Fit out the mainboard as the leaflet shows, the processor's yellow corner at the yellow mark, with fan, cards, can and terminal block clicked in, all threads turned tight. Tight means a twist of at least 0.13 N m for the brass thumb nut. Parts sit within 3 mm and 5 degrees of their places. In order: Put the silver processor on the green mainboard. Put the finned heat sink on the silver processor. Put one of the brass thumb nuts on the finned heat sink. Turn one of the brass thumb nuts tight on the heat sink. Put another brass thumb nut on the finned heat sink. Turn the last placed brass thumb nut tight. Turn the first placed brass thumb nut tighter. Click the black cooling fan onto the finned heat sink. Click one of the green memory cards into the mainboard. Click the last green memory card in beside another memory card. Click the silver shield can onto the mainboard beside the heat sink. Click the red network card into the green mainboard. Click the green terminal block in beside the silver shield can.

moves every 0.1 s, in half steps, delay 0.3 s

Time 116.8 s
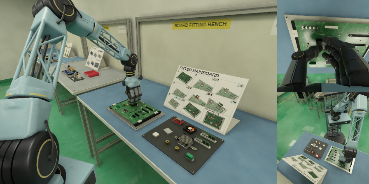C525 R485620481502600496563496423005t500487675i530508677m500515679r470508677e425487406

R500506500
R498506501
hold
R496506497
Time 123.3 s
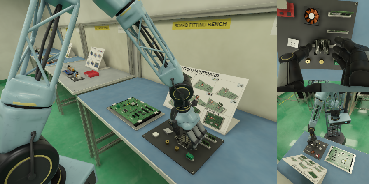C525 R550623386520597516564500423066t500454676i530544678m500544678r470544678e466465359

R500502500
hold
Rt500502500i500498500m500498500r500498500
Rt500505500i500495500m500495500r500495500
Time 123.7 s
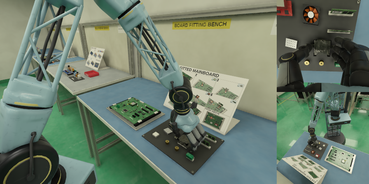C525 R551625386520597517564500423066t500454676i530544678m500544678r470544678e467466360

hold
Rt500505500i500495500m500495500r500495500
Rt500505500i500495500m500495500r500495500
Rt500505500i500495500m500495500r500495500
Rt500505500i500495500m500495500r500495500
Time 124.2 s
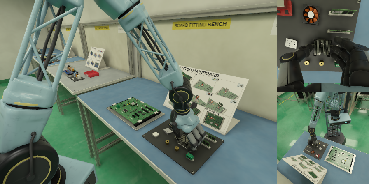C525 R551625386520597517564500423059t500458676i530540678m500540678r470540678e467466360

Rt500505500i500495500m500495500r500495500
Rt500499500i500499500m500495500r500495500
Rt500499500m500495500r500499500
Rt500503500i500498500m500499500r500499500
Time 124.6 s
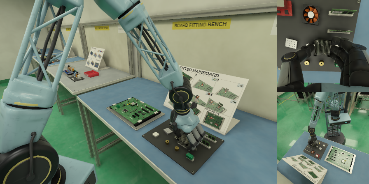C525 R551625386520597517564500423049t500462676i530535678m500534678r470534678e467466360

Rt500510498i500496499m500499499r500498499
Rt500514497i500494499m500497499r500495499
Rt500514497i500494499m500495499
Ri500493498m500494498r500494498
Ri500492498
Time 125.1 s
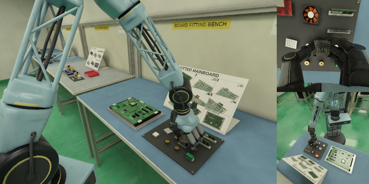C525 R551625386520597517564500423047t500463676i530534678m500533678r470533678e467466360

hold
R499496498m500494499r500494499
R499490498
R500482500
